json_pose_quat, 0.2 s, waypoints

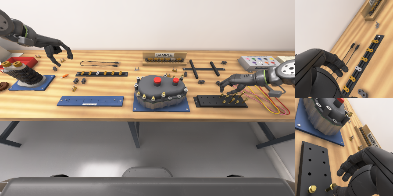R 470 -377 949, 7 10 -99, 58 81 12, 16, tips 12 25 104, 20 54 105, 5 54 105, -8 34 55, -18 33 50. L 543 361 1071, 0 -1 -100, -92 39 0, 46, tips 13 -10 104, 20 -69 105, 5 -68 105, -8 -34 55, -18 -33 50. Base. Head 0 53. Camera 127 0 1349, 60 0 -80, 0 -100 0
{"right": {"position": [0.470, -0.377, 0.949], "rotation": [0.016, 0.307, 0.950, 0.058], "gripper": 0.016, "thumb": [0.012, 0.025, 0.104], "index": [0.020, 0.054, 0.105], "middle": [0.005, 0.054, 0.105], "ring": [-0.008, 0.034, 0.055], "little": [-0.018, 0.033, 0.050]}, "left": {"position": [0.543, 0.361, 1.071], "rotation": [0.002, 0.553, -0.833, 0.002], "gripper": 0.046, "thumb": [0.013, -0.010, 0.104], "index": [0.020, -0.069, 0.105], "middle": [0.005, -0.068, 0.105], "ring": [-0.008, -0.034, 0.055], "little": [-0.018, -0.033, 0.050]}, "base": [0.000, 0.000, 0.000], "head": [0.002, 0.921]}

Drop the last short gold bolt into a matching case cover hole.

{"right": {"position": [0.471, -0.379, 0.943], "rotation": [0.017, 0.308, 0.950, 0.056], "gripper": 0.017, "thumb": [0.012, 0.025, 0.105], "index": [0.020, 0.055, 0.105]}, "left": {"thumb": [0.012, -0.010, 0.104], "middle": [0.005, -0.069, 0.105], "ring": [-0.008, -0.033, 0.055], "little": [-0.018, -0.032, 0.050]}}
